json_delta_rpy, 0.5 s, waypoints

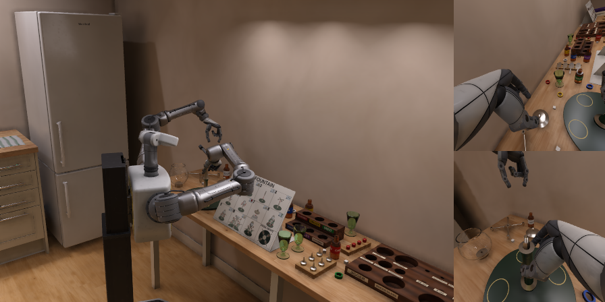R 417 378 982, -36 44 -82, 79 61 -2, 22, tips 14 24 134, 16 78 135, 7 47 79, -11 43 71. L 524 602 1097, -8 -28 -96, -97 26 0, 29, tips 14 -20 134, 16 -82 136, 7 -47 80, -10 -43 71. Base. Camera -147 -1698 1782, 30 91 -30, 95 -30 3

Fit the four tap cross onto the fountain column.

{"right": {"thumb": {"thumb_x": -0.1, "thumb_y": -0.3, "thumb_z": 0.0}, "index": {"index_x": -0.3, "index_y": -1.1, "index_z": -0.2}, "middle": {"middle_x": 0.0, "middle_y": 0.1, "middle_z": 0.2}, "ring": {"ring_x": 0.0, "ring_y": 0.0, "ring_z": 0.1}}, "left": {"position": {"x": 0.0, "y": -0.1, "z": 0.1}, "grip": 0.80, "thumb": {"thumb_x": -4.1, "thumb_y": 25.3, "thumb_z": 0.3}, "index": {"index_x": 6.0, "index_y": -27.1, "index_z": 0.4}, "middle": {"middle_x": -1.1, "middle_y": -46.2, "middle_z": 53.1}, "ring": {"ring_x": 0.0, "ring_y": 0.0, "ring_z": 0.1}}, "base": {"forward": -0.1, "left": 0.2, "turn_left": 0.0}}
